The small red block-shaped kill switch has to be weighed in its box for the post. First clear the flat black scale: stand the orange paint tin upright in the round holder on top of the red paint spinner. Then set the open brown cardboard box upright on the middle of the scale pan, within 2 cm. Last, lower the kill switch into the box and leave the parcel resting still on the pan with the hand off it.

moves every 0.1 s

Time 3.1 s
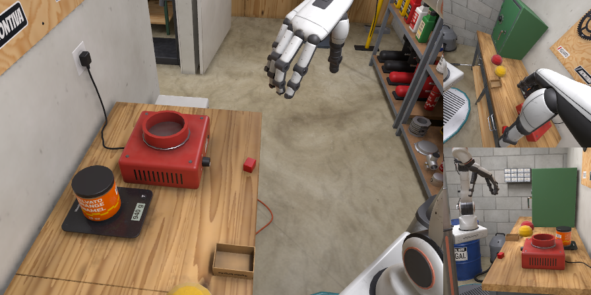C543 R552604423500600499422500438136t521485675i530648677m506649678r482650673l460647646e599556350

R500499499
R497500498500501500500
R491502498499502500500
R482505497497503499500
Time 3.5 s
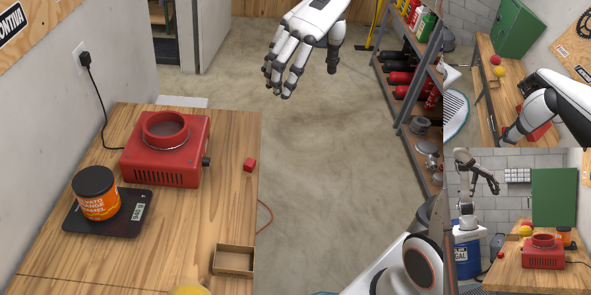C543 R550605423501600498421499439136t521484675i530648677m506649678r482650673l460647646e599556350

R474507497495505499500
R466510497494507500500
R459512496493509500500
R453513495493510499500
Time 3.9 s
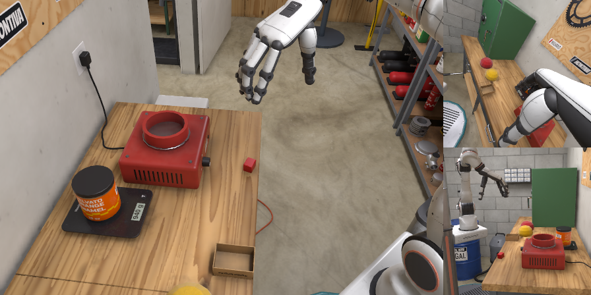C543 R534610421502599487414495449136t521484675i530648677m506649678r482650673l460647646e596558354

R450514495492510500500
R449515495492511500500
R450515495492511500500
R451514495492511500500
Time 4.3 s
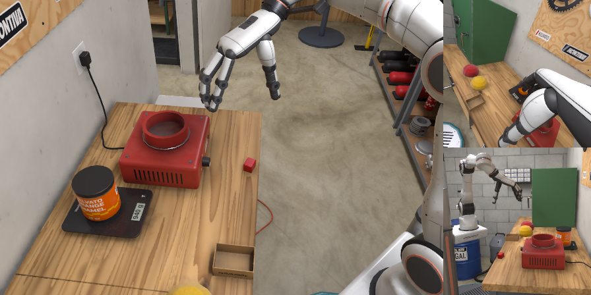C543 R512617419502597474407493464136t521484675i530648677m506649678r482650673l460647646e589560360

R450514495492511501500
R451515495492511501500
R451515495492511500500
R450515495492511500500
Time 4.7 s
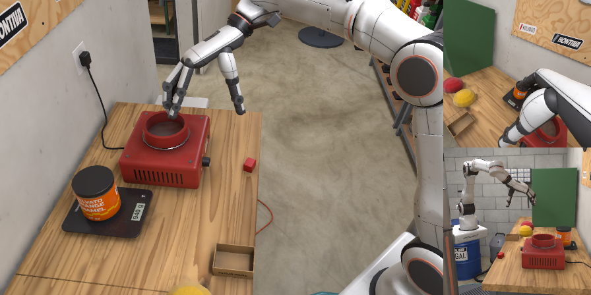C543 R490624416499592461402491481136t521484675i530649677m506649678r482650673l460647646e581564366

R450515495492511501500
R451515495492511501500
R452514495492512500500
R450515495492512500500
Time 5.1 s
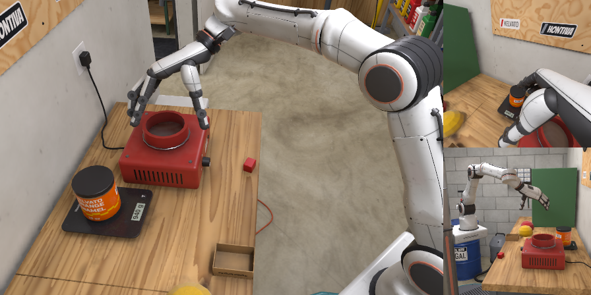C543 R468630414494587450400492499136t521484675i530649677m506649678r482650673l460647646e572570371

R451515494492511501500
R452515494492511500500
R452515495492512500500
R452517495493512500500
